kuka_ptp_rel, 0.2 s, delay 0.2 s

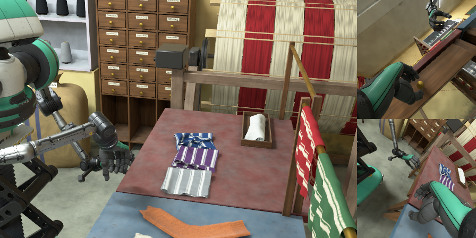R joints 82 51 -76 106 99 -67 -40, 461 -95 878, 0 -8 -100, 1 100 -8, 40, tips 15 19 125, 21 74 125, 4 74 125, -12 75 122, -28 77 109. L joints -9 38 -31 87 38 61 -24, 426 216 716, 96 -14 -24, -20 25 -95, 34, tips 15 -25 124, 21 -72 125, 4 -74 125, -12 -75 122, -27 -77 110. Torso joints 210. Base. Camera 845 -1105 1513, -15 91 -39, 98 18 3

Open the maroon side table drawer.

R: GRIP(39.7)
L: PTP_REL {A1 1.55, A2 -0.50, A3 -0.12, A4 -1.15, A5 -0.16, A6 -0.63, A7 0.64}
L: GRIP(39.8)
